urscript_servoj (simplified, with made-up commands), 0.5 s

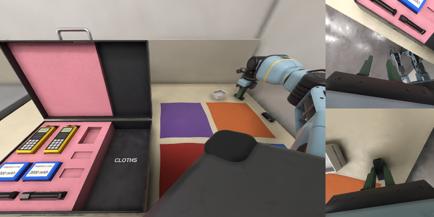R joints 107 89 -82 48 93 -85 -27, 323 -810 16, -1 -1 -100, -24 -97 1, 21. L joints 127 66 -72 130 107 -106 41, 379 288 165, 1 0 -100, -42 -91 0, 40. Torso joints 341. Base. Head -40 42. Camera 200 -54 428, 57 -48 -67, -64 -77 0
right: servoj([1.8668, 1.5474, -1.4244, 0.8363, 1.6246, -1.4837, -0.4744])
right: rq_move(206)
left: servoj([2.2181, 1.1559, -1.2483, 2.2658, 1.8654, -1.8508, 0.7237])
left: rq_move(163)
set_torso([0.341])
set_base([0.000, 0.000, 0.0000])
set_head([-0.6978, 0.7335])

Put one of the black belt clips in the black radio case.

right: servoj([1.9276, 1.6126, -1.3329, 1.0078, 1.5392, -1.6091, -0.3838])
right: rq_move(255)
set_base([0.000, 0.000, -0.0001])
set_head([-0.6952, 0.7336])
